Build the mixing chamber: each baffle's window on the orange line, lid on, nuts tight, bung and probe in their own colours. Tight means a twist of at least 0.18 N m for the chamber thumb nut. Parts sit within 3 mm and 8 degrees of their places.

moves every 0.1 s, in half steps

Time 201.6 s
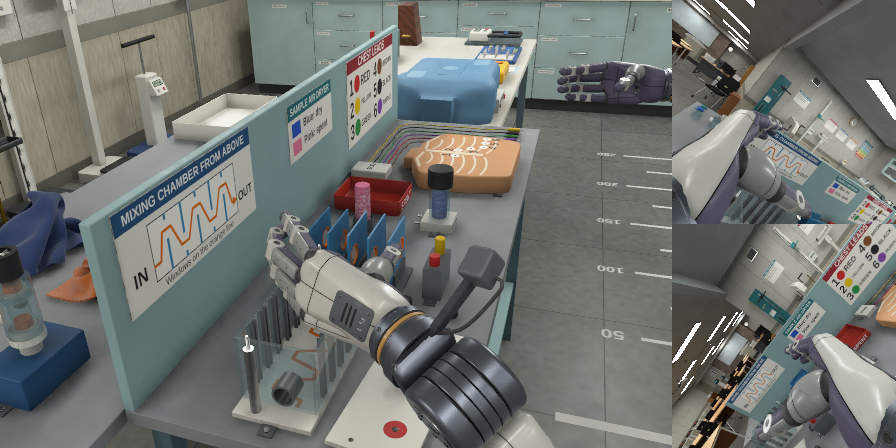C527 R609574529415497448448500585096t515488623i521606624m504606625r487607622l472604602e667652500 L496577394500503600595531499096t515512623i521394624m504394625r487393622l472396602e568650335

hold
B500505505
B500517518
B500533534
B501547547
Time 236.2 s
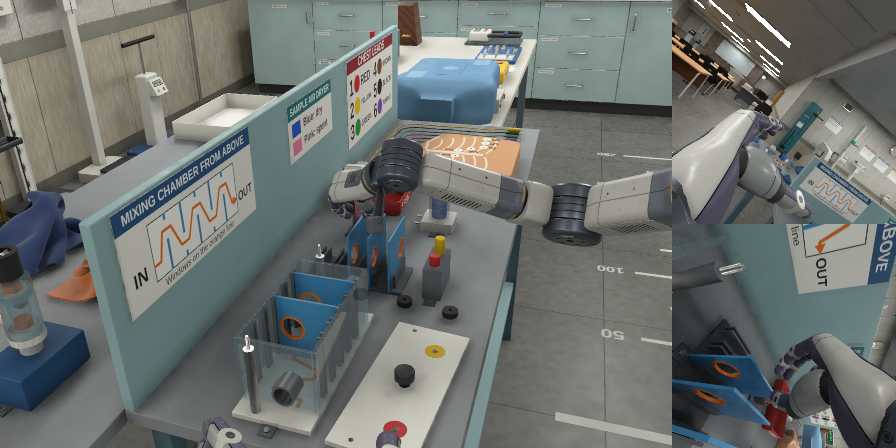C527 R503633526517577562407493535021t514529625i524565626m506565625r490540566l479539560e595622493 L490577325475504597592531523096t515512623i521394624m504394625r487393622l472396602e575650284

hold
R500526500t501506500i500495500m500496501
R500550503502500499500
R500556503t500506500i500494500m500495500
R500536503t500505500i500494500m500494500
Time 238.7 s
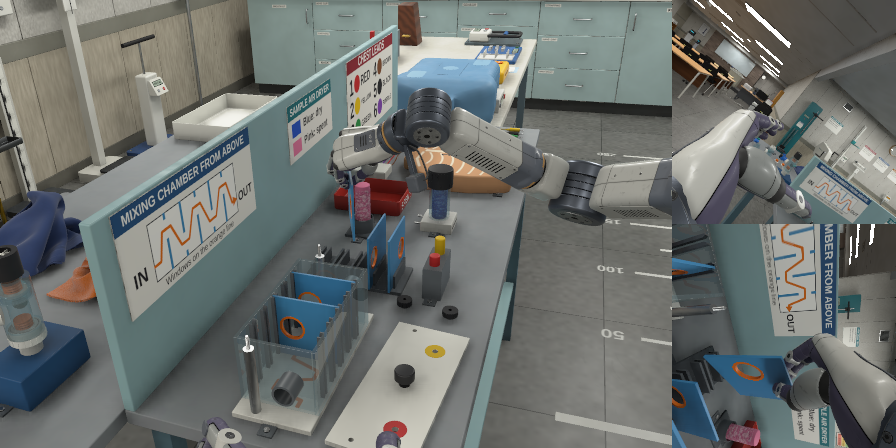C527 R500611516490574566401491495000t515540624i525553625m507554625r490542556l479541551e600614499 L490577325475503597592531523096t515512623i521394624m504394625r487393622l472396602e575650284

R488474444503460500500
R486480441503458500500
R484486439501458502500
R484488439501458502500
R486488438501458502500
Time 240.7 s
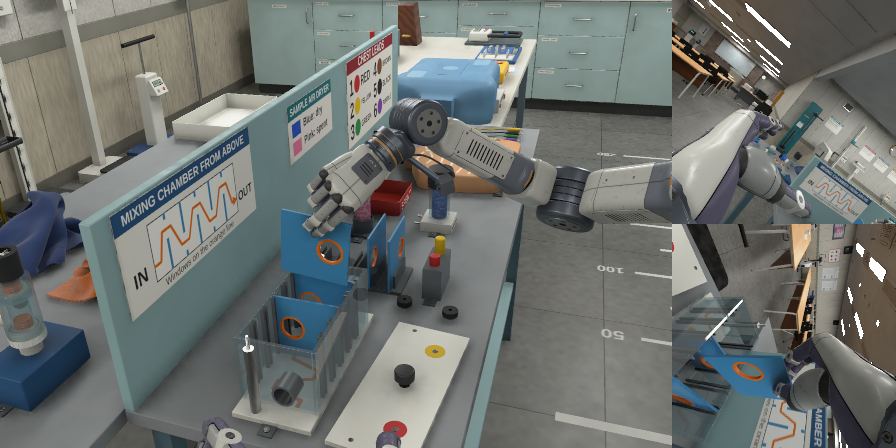C527 R486609467430569520466492406000t515540624i525553625m507554625r490542556l478541551e594616496 L490577325475503597592531523096t515512623i521394624m504394625r487393622l472396602e575650284

R498508501498500501500t505526488i496486494m498488494r500501500
R498518504497500502500
R500522503
R500518500
R505512496
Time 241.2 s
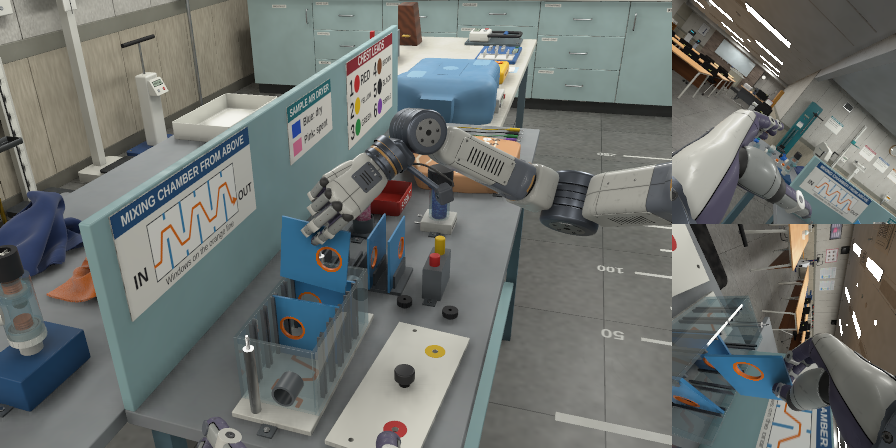C527 R486613467430569519466491406000t515540624i525553625m505554625r490543556l478541551e595618496 L490577325475504597592531523096t515512623i521394624m504394625r487393622l472396602e575650284

R506512495
R506516498
R501522502
R498516501
hold
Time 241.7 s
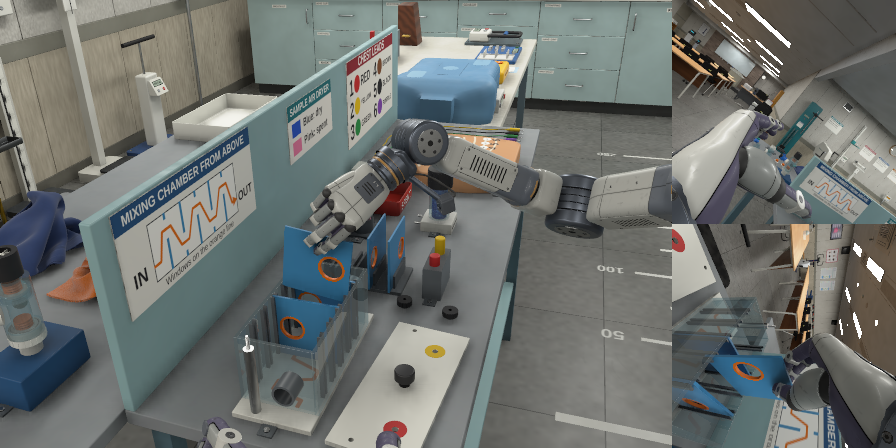C527 R486617467430569519466491406000t515540624i525553625m505554625r490543556l478541551e597619496 L490577325475504597592531523096t515512623i521394624m504394625r487393622l472396602e575650284

hold
hold
R492510503498500491500i495485493
R484524505495498484500
R484548505495498484500
R490570503497500490500
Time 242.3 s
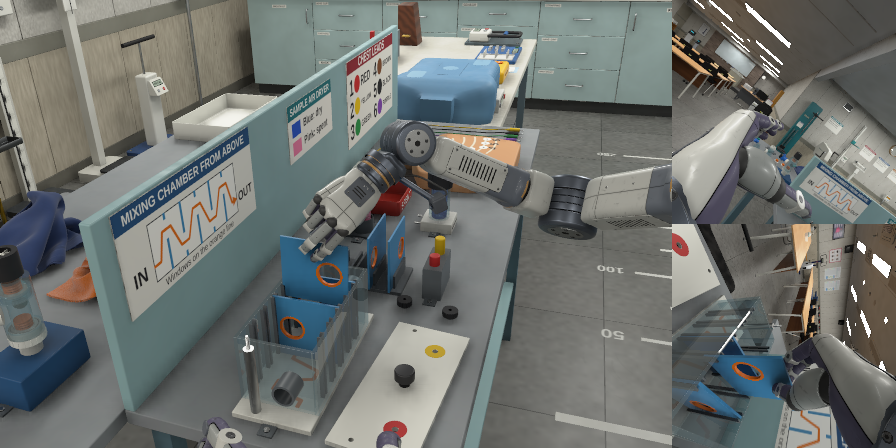C527 R484621467435574516466491406000t516540624i526552625m505554625r490543556l478541551e594619494 L490577325475503597592531523096t515512623i521394624m504394625r487393622l472396602e575650284

R497586502
R498588501499500498500
R500576500
R500556500
R500530500
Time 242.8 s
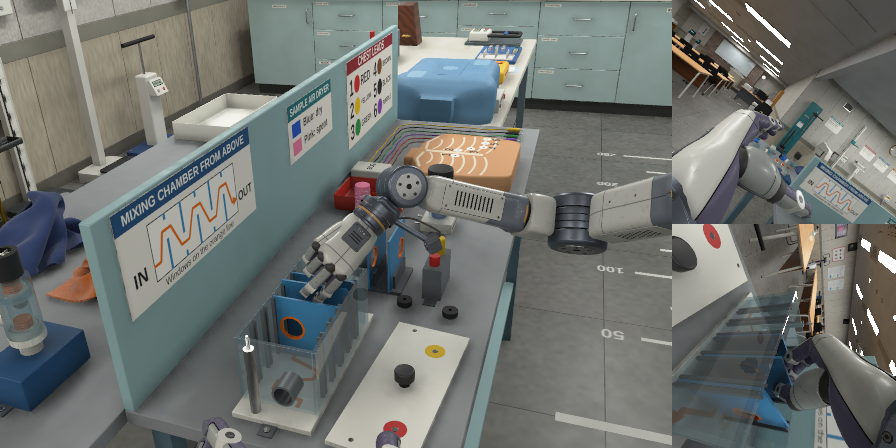C527 R484641467437576516466491406000t516540624i526552625m505554625r490543556l478541551e597626491 L490577325475504597592531523096t515512623i521394624m504394625r487393622l472396602e575650284

Rt504526488i493484492
hold
R500502500
Ri491484492m501490495
Rt501514495i494491496m500495498
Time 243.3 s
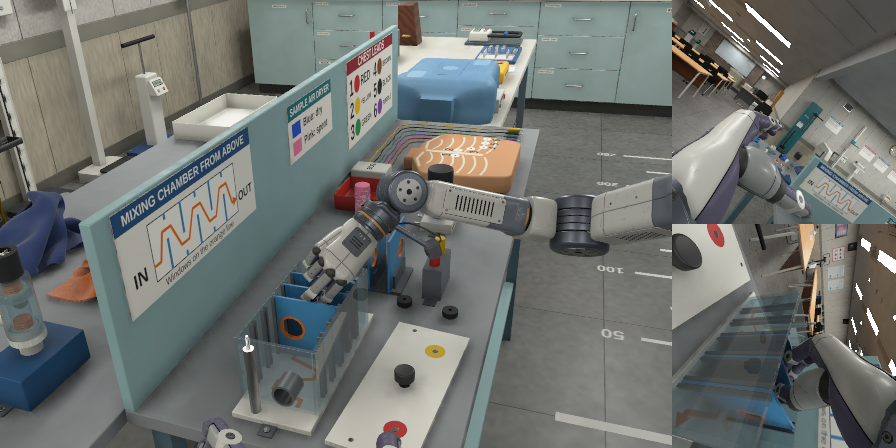C527 R484642467437576516466491406000t516540624i525552625m506554625r490543556l478541551e598626491 L490577325475503597592531523096t515512623i521394624m504394625r487393622l472396602e575650284

R500500500t501500500i502499500m499500500
Rt501497500i504501500m499502500
R498498501t501496500i503504500m499504500
R501484502t500491500i502513501m500510500r500499502l500499501
R502458503500502500500t499491500i499512500m500508500r500497503l501498505
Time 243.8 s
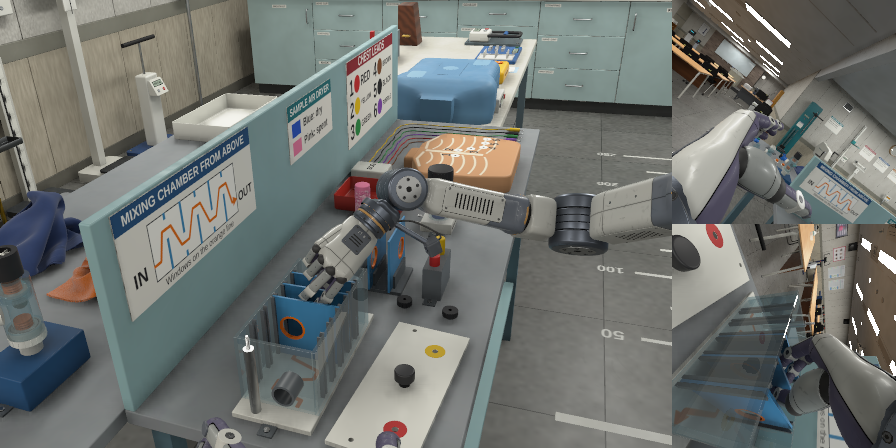C527 R484640468437576516466491406014t516532625i530561626m505561625r490542557l478541551e597626491 L490577325475504597592531523096t515512623i521394624m504394625r487393622l472396602e575650284

R506442511500512500500t499495500i497507500m501505500r500498506l500499504
R512442523500524500500i495501500r500499504l500499503
R519460536499534498500m501501500l501499504
R524478542500540500500r500500502l501499504
R524492542500540500500i499500500r500500502
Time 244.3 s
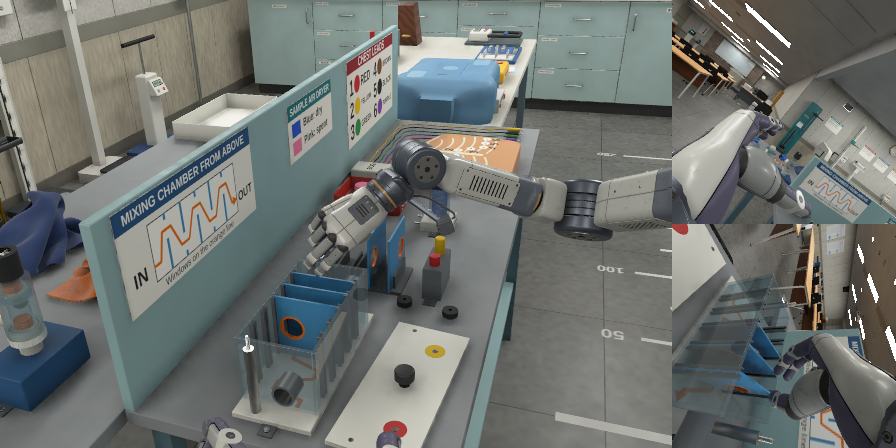C527 R488630476443576531443491418021t516529625i525564626m506564625r490540563l479539558e601621496 L490577325475503597592531523096t515512623i521394624m504394625r487393622l472396602e575650284

R522498543500540500500r500500502
R521498542500540500500r500500502l500500501
R521500542500540500500r500500502
R522498543500540500500r500500502
R521498544500540500500
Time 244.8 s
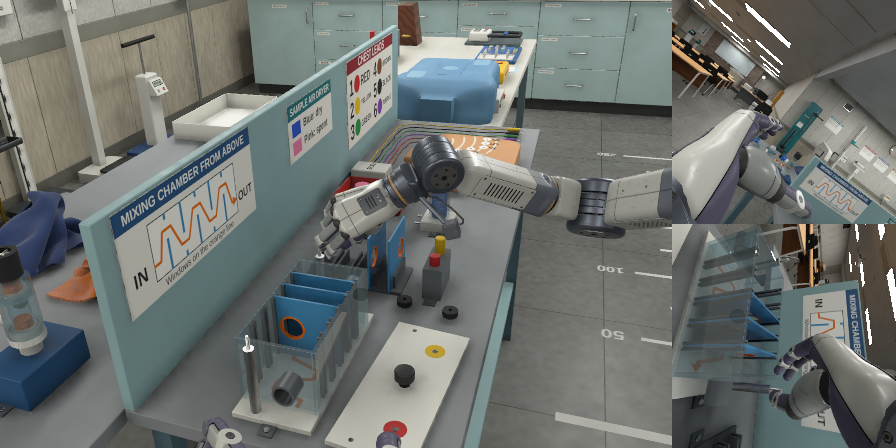C527 R494629487457576548419491442021t516529625i524564626m506565625r490540566l478539559e607621497 L490577325475503597592531523096t515512623i521394624m504394625r487393622l472396602e575650284

R521498544500540500500
R521500544500540500500
R521500544502540499500
R521498544500540497500
R521498544500540497500
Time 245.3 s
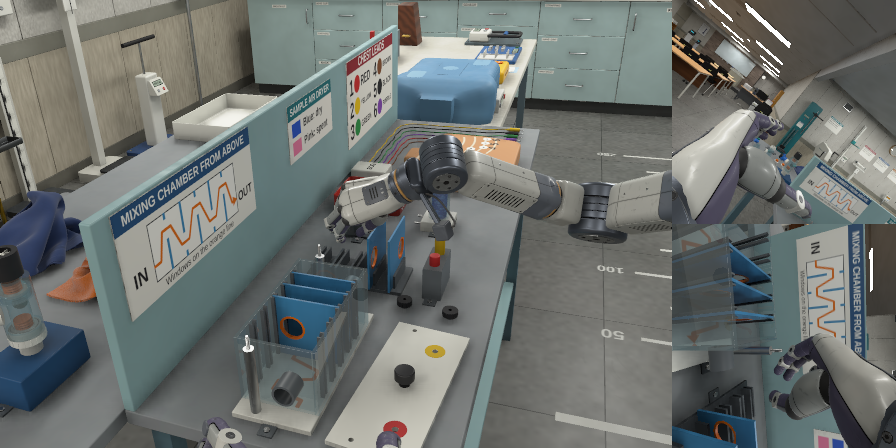C527 R500629499477577560404492474021t516529625i524564626m506565625r490540566l478539559e608623496 L490577325475503597592531523096t515512623i521394624m504394625r487393622l472396602e575650284

R521498544500540500500
R521500544500538500500
R521500544500540500500
R521498544502540499500
R519498546502540499500
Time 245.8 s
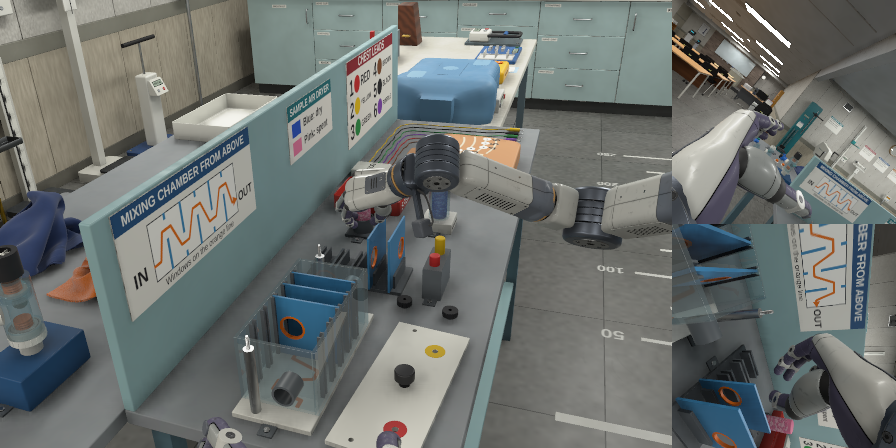C527 R506628511499577564401492508021t516529625i524564626m506565625r490540566l478539559e605625495 L490577325475503597592531523096t515512623i521394624m504394625r487393622l472396602e575650284

R520498547502540499500
R522500549499538498500
R521508544500532500500
R518522537500522500500
R511524524502512499500
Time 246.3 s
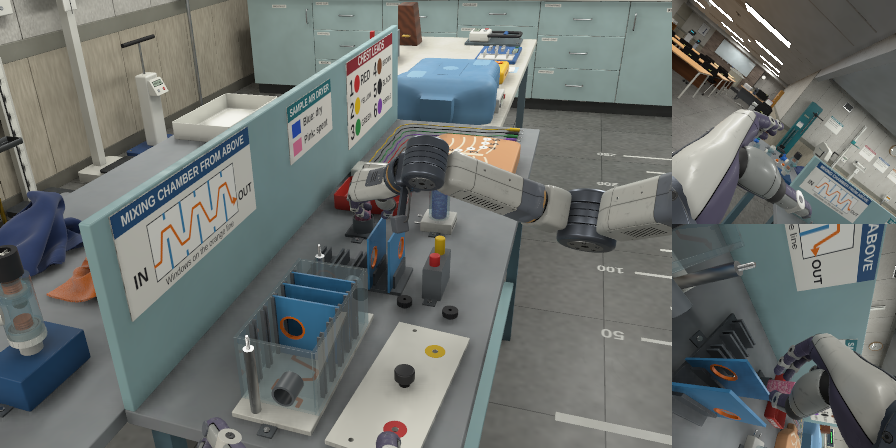C527 R512631521516577562406492534021t516529625i524564626m506565625r490540566l478539559e602625493 L490577325475503597592531523096t515512623i521394624m504394625r487393622l472396602e575650284

R504514512
hold
hold
hold
R500528500t499506500i500493500m500495500
R500552500
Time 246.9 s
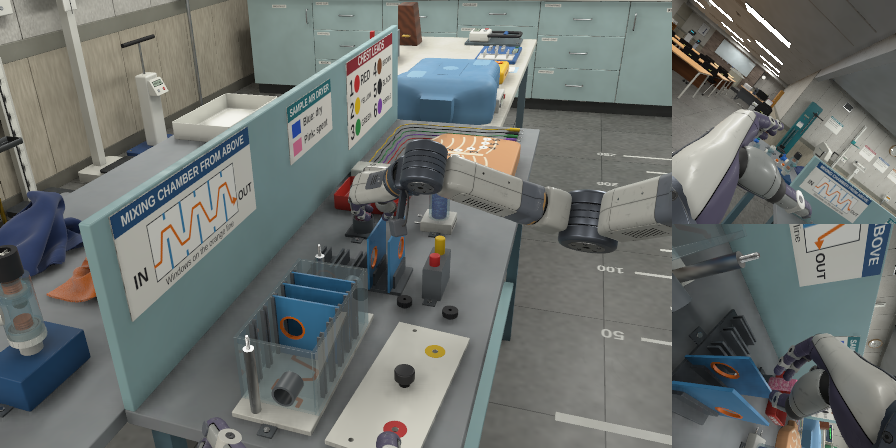C527 R512632522517577562407492535020t516529625i524564626m506564625r490540566l478539559e603626493 L490577325475503597592531523096t515512623i521394624m504394625r487393622l472396602e575650284

R501556502t500506500i500493500m500495500
R501540502t500506500i500493500m500495500
R500520500t500505500i500493500m500495500
Rt500505500m500495500
Rt500501500m500495500
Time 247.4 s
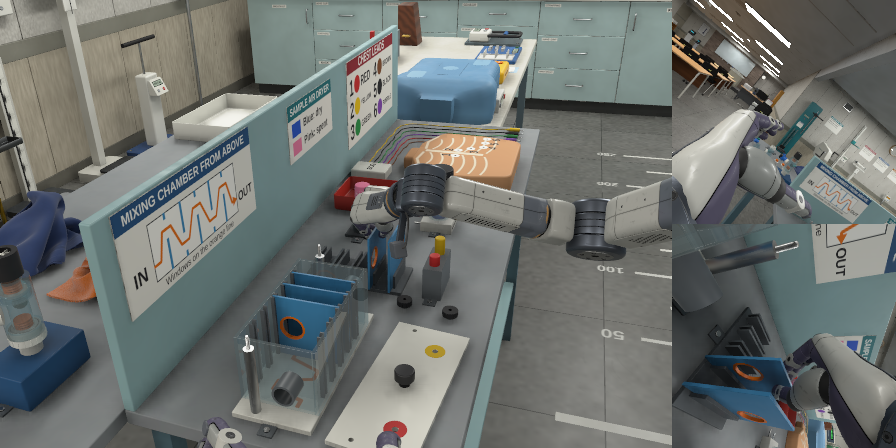C527 R512642522517576562407492535002t515537625i525553627m506555626r490540566l478539559e606629492 L490577325475503597592531523096t515512623i521394624m504394625r487393622l472396602e575650284

Rt501507498i498494498m500498499
Rt502518493i497490496m500495496r500500498l501501498
Rt503527488i496486494m499491494r500500497
Rt504529487i495484494m499489494r500500497l501501497
Ri495484493r500500497
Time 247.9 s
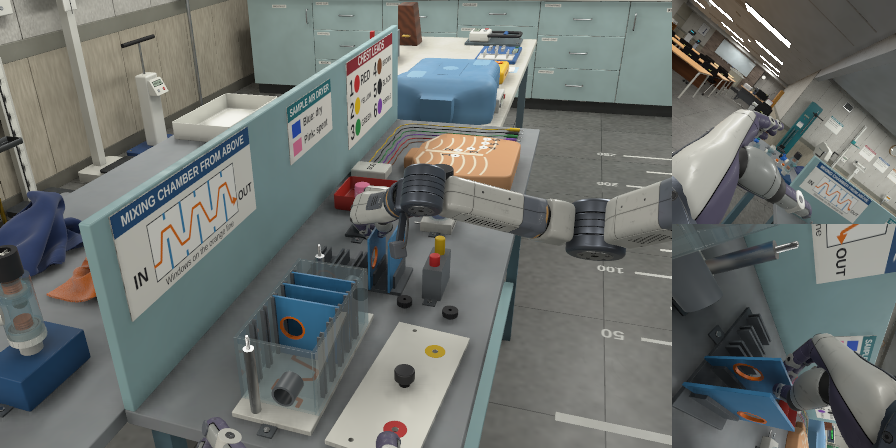C527 R512642522517577562407492535000t514540624i523553626m506554625r490540563l479540557e605629492 L490577325475503597592531523096t515512623i521394624m504394625r487393622l472396602e575650284

Rt504527488i497483493r500500497l500500498
R500486500r500500497l500500498
R500462500
R499430498500496500500i494485493r500501497l500501498
R500404493500492500500
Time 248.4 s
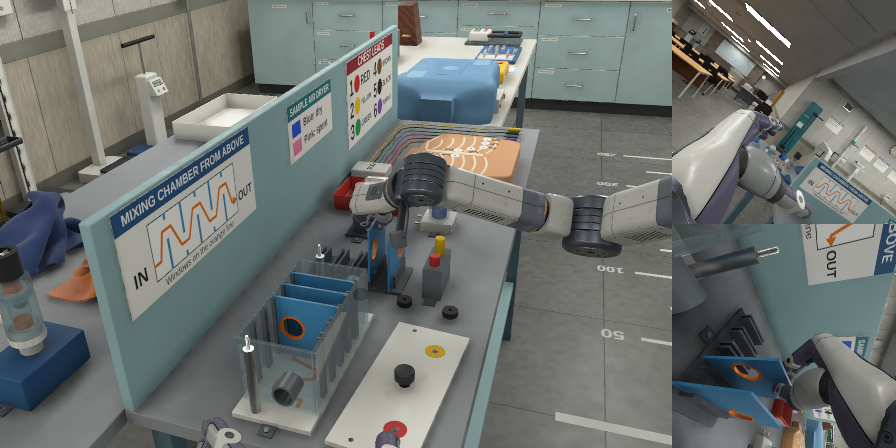C527 R512635522517577562406492534000t516539625i528551626m506553625r490540560l479540554e604627493 L490577325475504597592531523096t515512623i521394624m504394625r487393622l472396602e575650284

R498398484500482500500r500501497l500501498
R494408475500472500500i493489495m499488493l500501498
R489424466503464500500
R485438456503460500500t504528487i493488495r500501499
R480452447501460502500
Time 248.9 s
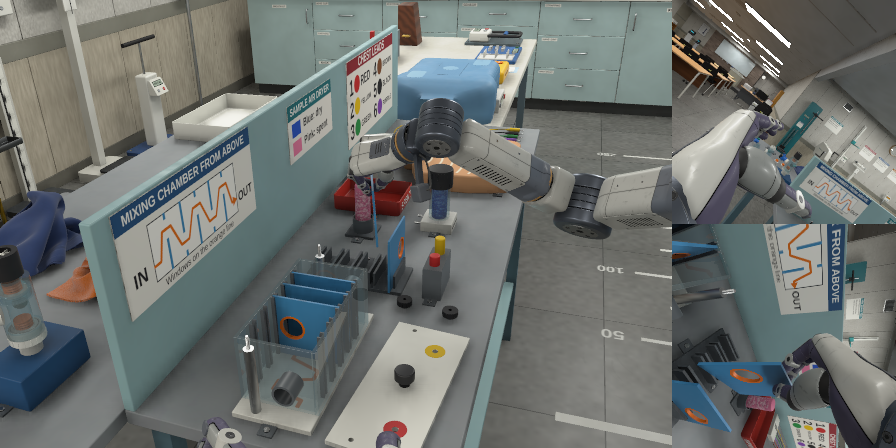C527 R510614515501576566401492511000t515539625i525551626m506554625r490541557l478542551e602620497 L490577325475503597592531523096t515512623i521394624m504394625r487393622l472396602e575650284

R476462441501460502500
R475472436502462503500i495485493r499501499
R474480435502462503500
R474486432501460502500
R474488432503460500500
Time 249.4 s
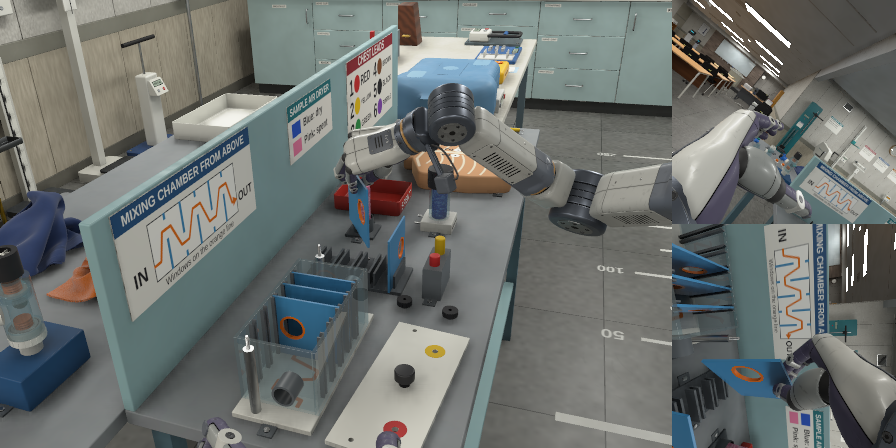C527 R502607499477574563403490476000t514540624i523552626m506554625r490543556l478542551e600618497 L490577325475503597592531523096t515512623i521394624m504394625r487393622l472396602e575650284

R473490430503460500500
R471490432501462502500
R471488432501460502500
R472488433501460502500
R472488433501460502500
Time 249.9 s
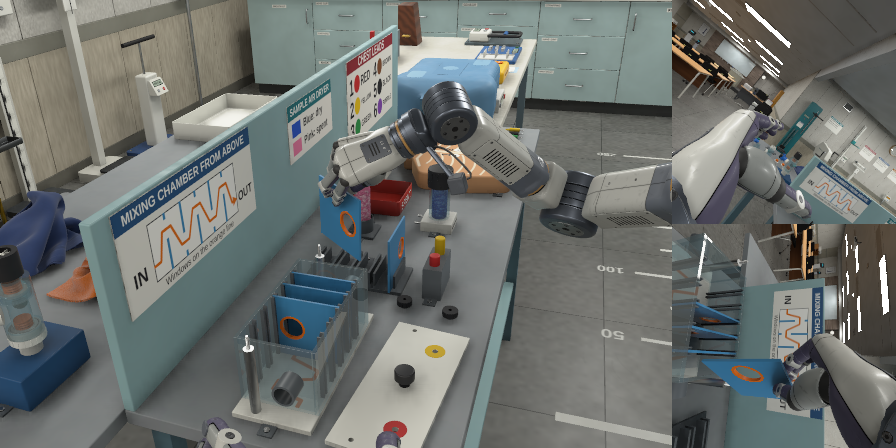C527 R494604482456572553417491445000t514540624i523552626m506554625r490543556l478542551e595618495 L490577325475503597592531523096t515512623i521394624m504394625r487393622l472396602e575650284

R472490433501462502500
R472490433502462503500
R472490433503460500500
R471488434503460500500
R471488434501460502500
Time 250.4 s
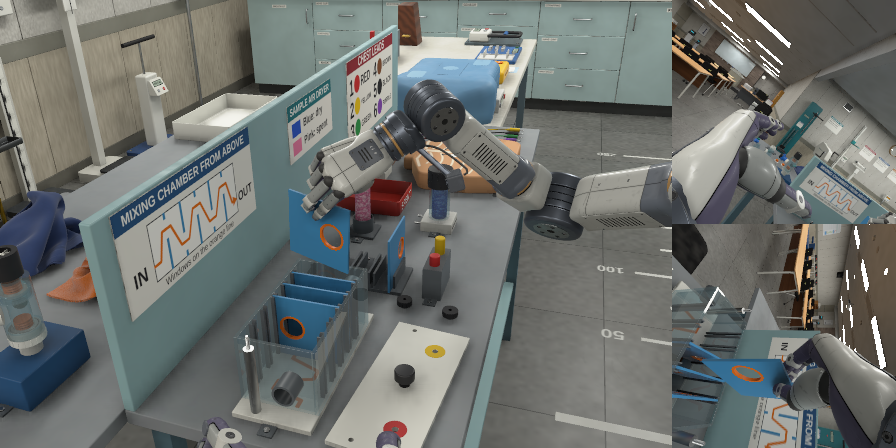C527 R488601466441571539438491422000t514540624i523552626m506554625r490543556l478542551e587617492 L490577325475503597592531523096t515512623i521394624m504394625r487393622l472396602e575650284

R471498434501462502500
R470516430501462502500
R474532445501470502500
R486544468501482502500
R494540489
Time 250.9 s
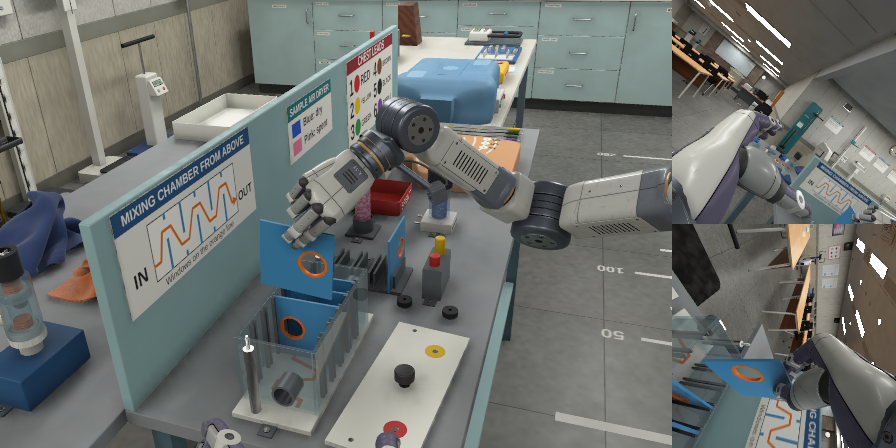C527 R480606449431570520465492407000t514540624i523552626m506554625r490543556l478542551e581619486 L490577324475503597592531523096t515512623i521394624m504394625r487393622l472396602e575650284

R502522499500498500500
hold
hold
R500500500
R498502501
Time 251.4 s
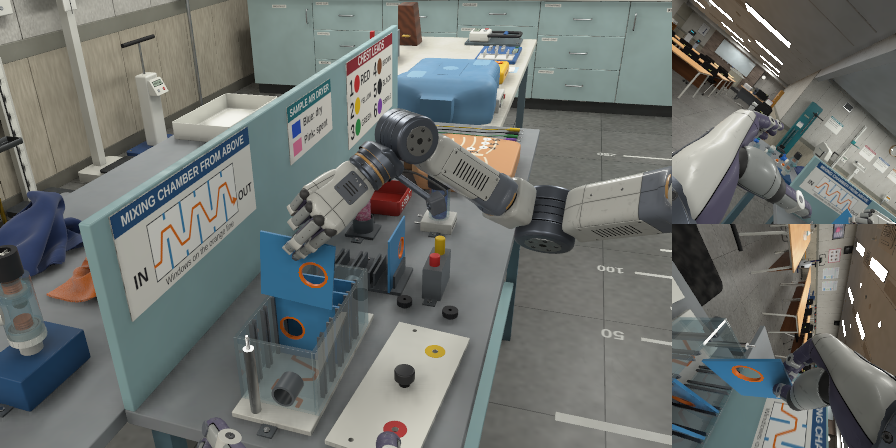C527 R480609449431570519466492406000t514540624i523552626m506554625r490543556l478542551e582620486 L490577325475503597592531523096t515512623i521394624m504394625r487393622l472396602e575650284

R497508500497504502500
R496512501492508503500
R497514500492508503500
R497510500
R499512498t504527487i497485494m499489494
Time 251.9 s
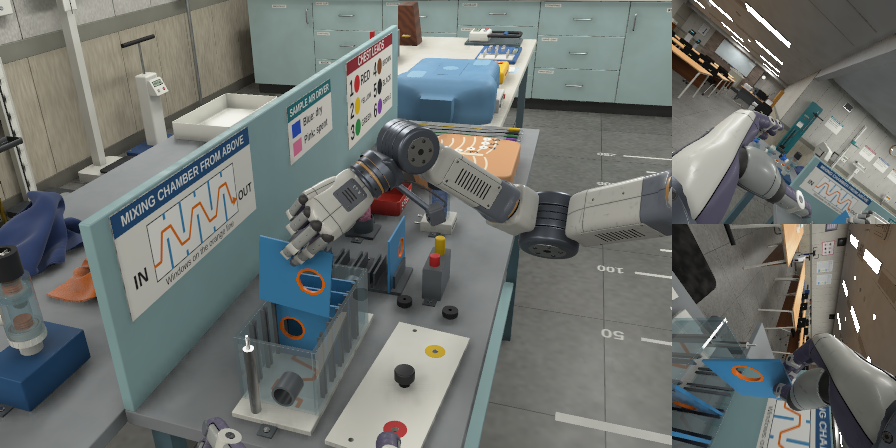C527 R479611449431569519462488408000t514540624i523552626m506554625r490543556l478542551e583623486 L490577325475503597592531523096t515512623i521394624m504394625r487393622l472396602e575650284

R500512500
R504512499
R509512498i494488495m499488494
R506520498502500499500
R502528499
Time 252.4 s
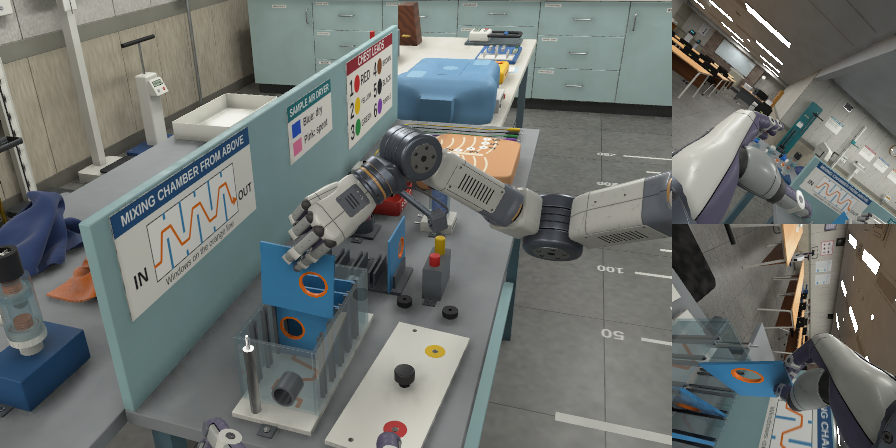C527 R480613448430568520462487408000t513540624i525551626m506555625r490543556l478542551e585624486 L490577324475503597592531523096t515512623i521394624m504394625r487393622l472396602e575650284

R500528500
Rt508526488i496486494m499487493
R504518499
Rt511526488
hold
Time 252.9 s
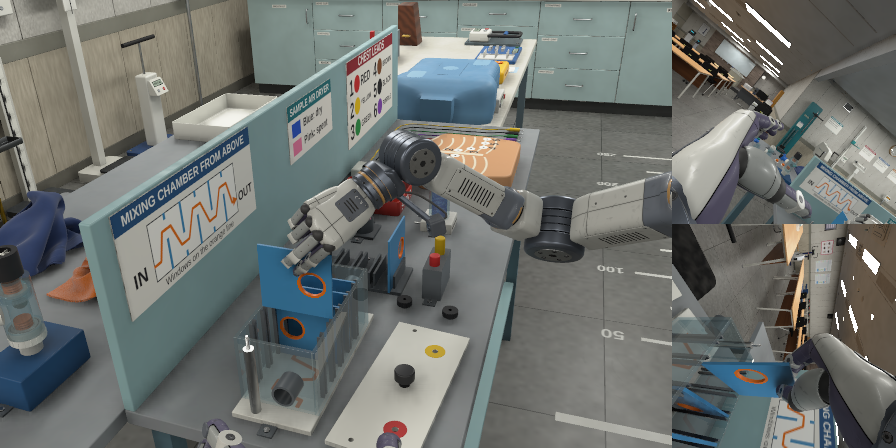C527 R479614448429568520462487408000t510541623i527551626m507555625r490543556l478542551e585625486 L490577324475503597592531523096t515512623i521394624m504394625r487393622l472396602e575650284

R504510499
R504498499t512527488
R503492500
R503494500
Rt511527488i492485494
